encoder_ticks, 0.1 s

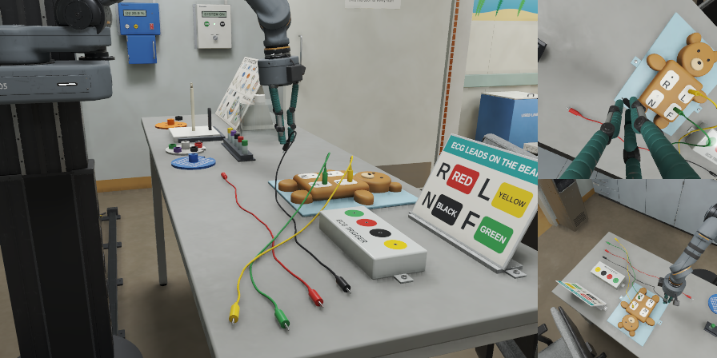R joints -79 1 52 86 -11 43 80, 188 604 973, 2 10 -99, 22 97 10, 15. Torso joints 886. Base. Camera 1302 194 1232, -91 30 -30, 31 95 0
1153,2055,2636,3022,1918,2536,2959,15,886,0,0,2048

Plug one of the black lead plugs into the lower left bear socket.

1110,2076,2629,3041,1765,2487,3100,0,886,0,0,2048
